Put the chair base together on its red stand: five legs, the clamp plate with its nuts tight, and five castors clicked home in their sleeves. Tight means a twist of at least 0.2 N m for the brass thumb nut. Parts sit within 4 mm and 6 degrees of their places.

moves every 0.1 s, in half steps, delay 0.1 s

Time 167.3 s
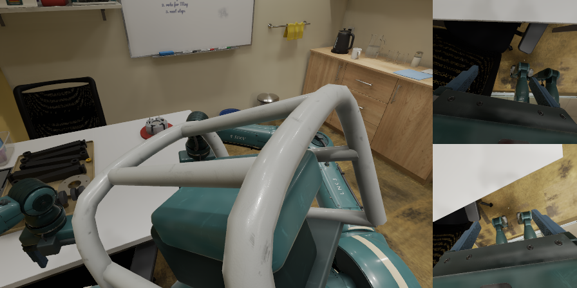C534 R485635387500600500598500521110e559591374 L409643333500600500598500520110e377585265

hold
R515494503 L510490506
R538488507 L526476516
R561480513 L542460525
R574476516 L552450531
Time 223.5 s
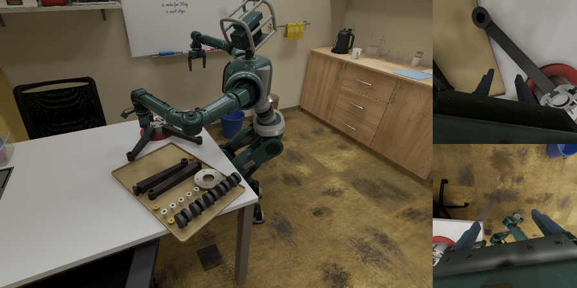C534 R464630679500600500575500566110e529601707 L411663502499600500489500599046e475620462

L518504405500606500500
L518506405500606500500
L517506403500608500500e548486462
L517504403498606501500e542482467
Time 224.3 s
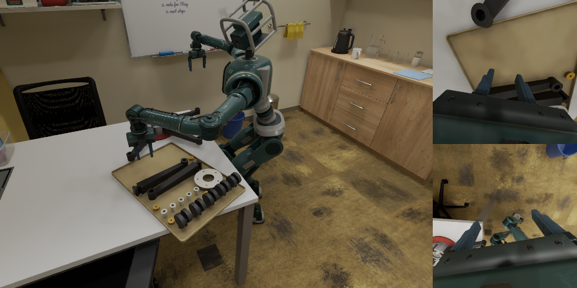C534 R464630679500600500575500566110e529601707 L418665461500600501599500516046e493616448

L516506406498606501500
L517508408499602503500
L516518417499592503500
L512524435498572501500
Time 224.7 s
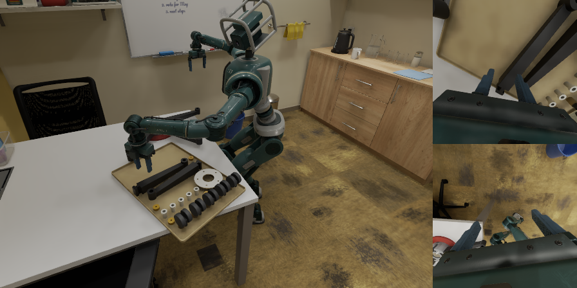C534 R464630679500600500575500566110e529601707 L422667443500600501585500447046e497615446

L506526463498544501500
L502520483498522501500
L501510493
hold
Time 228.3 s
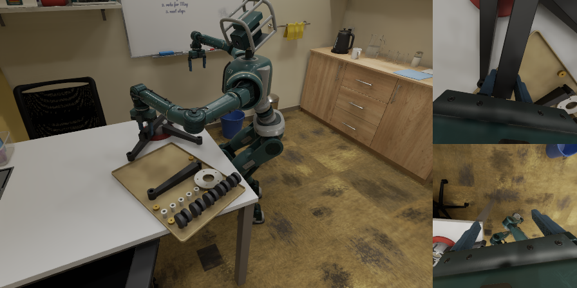C534 R464630679500600500575500566110e529601706 L412655508500600499598500482036e470615467

L478496635502468499500e441500587
L478500635502468499500
L479498637503468501500
L480498634501468502500
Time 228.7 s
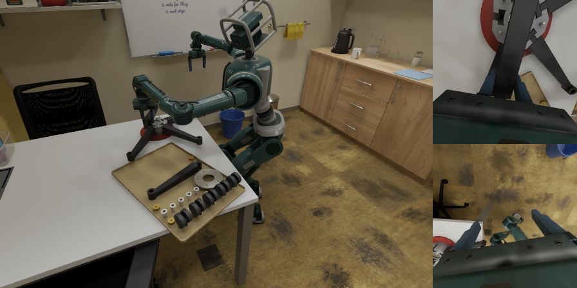C534 R464630679500600500575500566110e529601706 L408655536501600499600499506036e458615487

L478498635501466502500
L479504633503468501500
L480510626503470501500
L484526599501476502500
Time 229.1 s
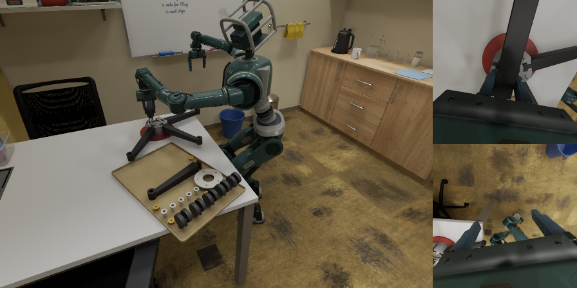C534 R464630679500600500575500566110e529601707 L404655564501600500596499529036e453614513

L487540570502484504500
L491542534501492502500
L495530512503496501500e502508508
L498516501
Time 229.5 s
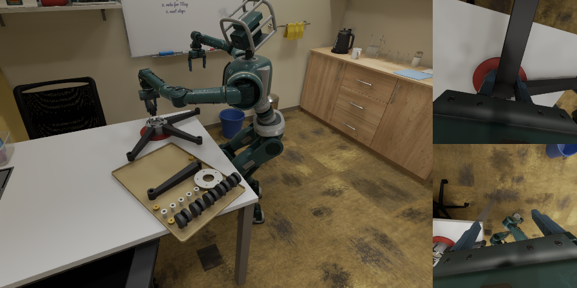C534 R464630679500600500575500566110e529601706 L402663577501600499592500539036e453616523

hold
hold
hold
hold
L500508500501502502500
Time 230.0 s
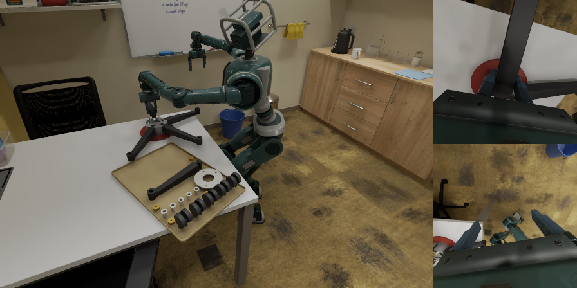C534 R464630679500600500575500566110e529601707 L402664577501600500592500540036e453616523

L501516502
L501522502503502501500
L499518503
hold
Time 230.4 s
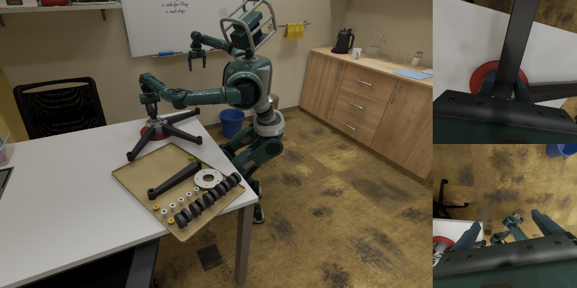C534 R464630679500600500575500566110e529601707 L402669577500600501592500539036e453618522

L500504500
L500500500
hold
hold
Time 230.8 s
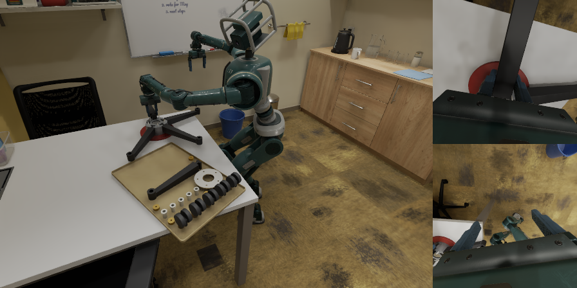C534 R464630679500600500575500566110e529601707 L402669577500600501592500539036e453619522

L500512500
L498526501
L500534500
L498532501
L499526498
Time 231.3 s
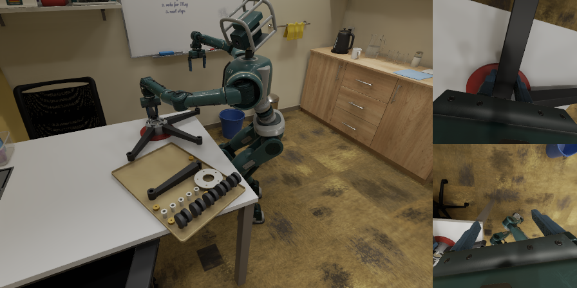C534 R464630679500600500575500566110e529601707 L402675577500600500592500539036e454622522

L499518498
L499508498
L498504501
hold
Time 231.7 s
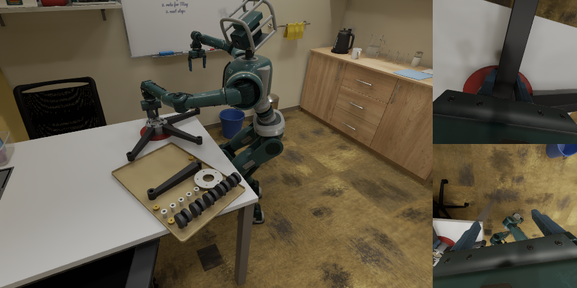C534 R464630679500600500575500566110e529601707 L402677577500600500592500539036e454623523

hold
L500500500
hold
hold
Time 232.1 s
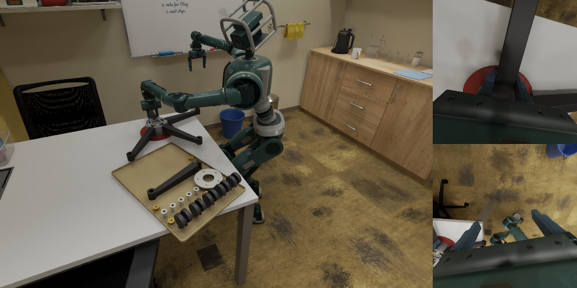C534 R464630679500600500575500566110e529601707 L402677577500600500592500539036e454623523

hold
L500498500
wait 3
L500498500500500500510
L500500500
hold
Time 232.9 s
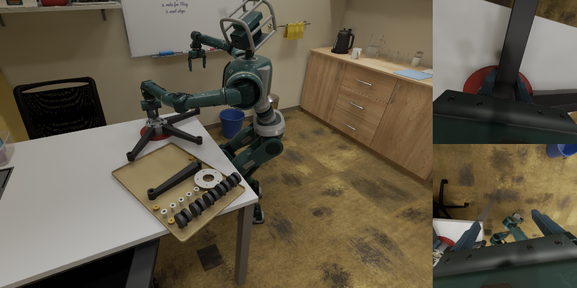C534 R464630679500600500575500566110e529601707 L402677577500600500592500539043e454623523

hold
hold
L500496500
L500490500
L499476498
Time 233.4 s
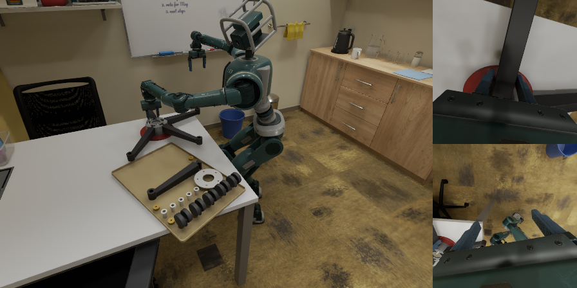C534 R464630679500600500575500566110e529601707 L402677577500600501592500539046e454623522

L503462496500498500500
L512440480500490500500
L527420457500478500500
L543422426500462500500
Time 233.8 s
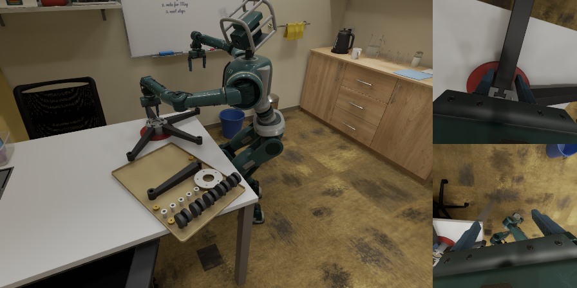C534 R464630679500600500575500566110e529601707 L404667575500600501590500543046e453619515

L557442401499450498500e512486376
L564470385499444498500e526490363
L569492381499442498500e537484363
L572506382501440497500e550492370
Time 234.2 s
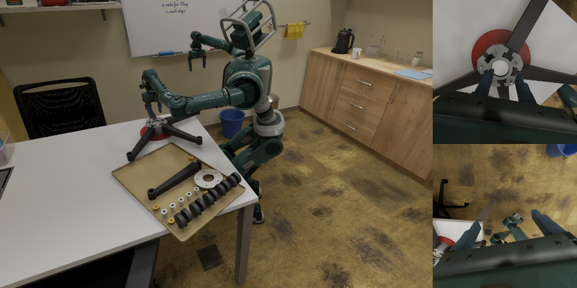C534 R464630679500600500575500566110e529601706 L417657551498600500566501575046e458617489

L570512383501440497500e563500377
L570516383501440497500
L570516383500440496500
L569516381501440497500
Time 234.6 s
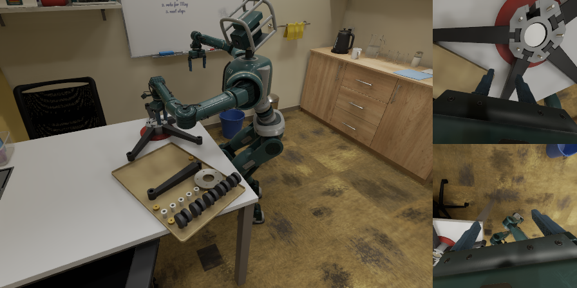C534 R464630679500600500575500566110e530601707 L429659530499600501534500594046e473617464

L569516381499440498500
L570516383499440498500
L568514384501440497500
L570514383501440497500
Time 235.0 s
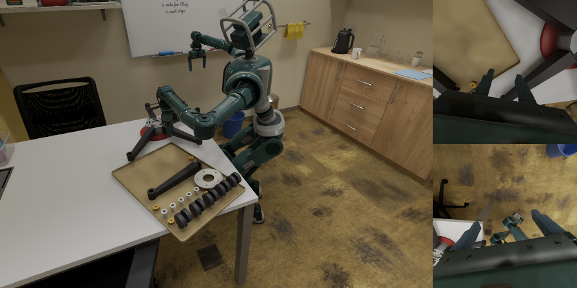C534 R464630679500600500575500566110e530601707 L443662505499600500491500600046e496615446

L568514384499442498500
L568514384500442500500
L568514384500442500500
L562518394500446500500
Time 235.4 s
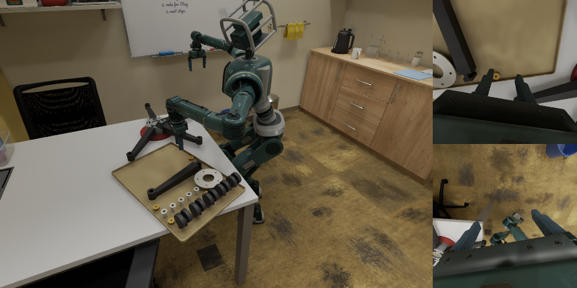C534 R464630679500600500575500566110e530601707 L459665477499600500446499584046e524606438

L551526408499454498500
L537530433499468498500
L522528464500482500500
L508518485500492500500
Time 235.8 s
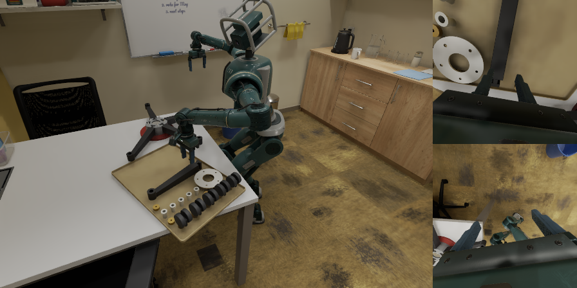C534 R464630679500600500575500566110e530601707 L467670463500600500428500569046e537599439

L502508495
L500502500
hold
hold
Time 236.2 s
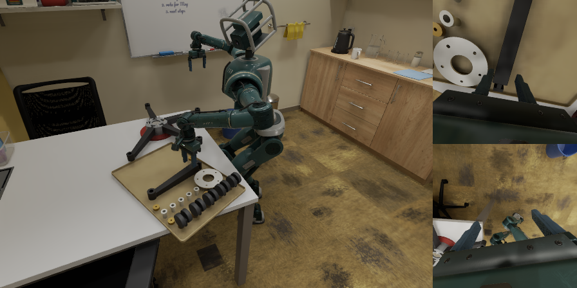C534 R464630679500600500575500566110e529601707 L467671462500600500426500568046e537599439

L500504500
L504522498500504500500
L504542495500508500500
L503552496
